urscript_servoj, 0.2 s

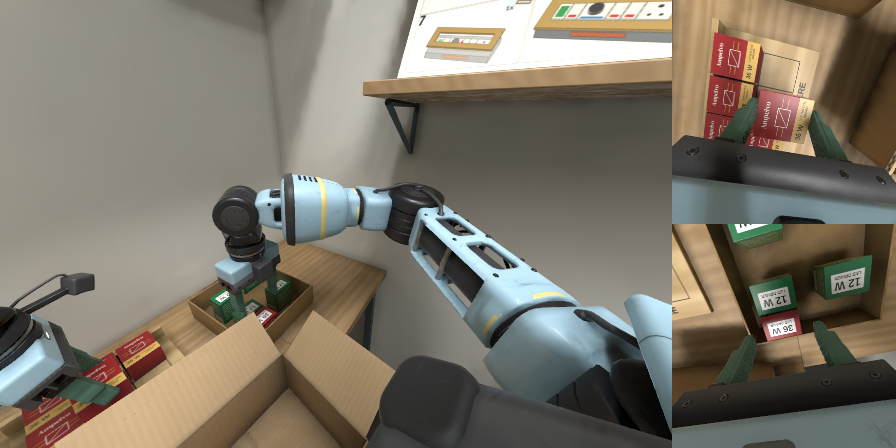R joints 127 42 -91 96 95 -93 44, 541 -228 114, 1 -1 -100, 17 -99 1, 71. L joints 134 17 -107 77 -65 66 -28, 584 17 109, 4 -31 -95, -99 -13 0, 62. Torso joints 384. Base. Camera 183 -69 468, 59 -68 -44, -75 -66 0
servoj([2.2090, 0.7388, -1.5956, 1.6686, 1.6641, -1.6314, 0.7612]) # right
rq_move(90) # right
servoj([2.3384, 0.2947, -1.8628, 1.3521, -1.1273, 1.1439, -0.4865]) # left
rq_move(112) # left
set_torso([0.384])
set_base([0.000, 0.000, 0.0000])

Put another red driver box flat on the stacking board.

servoj([2.1971, 0.7364, -1.6258, 1.6748, 1.6534, -1.5947, 0.7670]) # right
rq_move(97) # right
servoj([2.3273, 0.2910, -1.8897, 1.3537, -1.1237, 1.1119, -0.4948]) # left
rq_move(134) # left
set_torso([0.385])
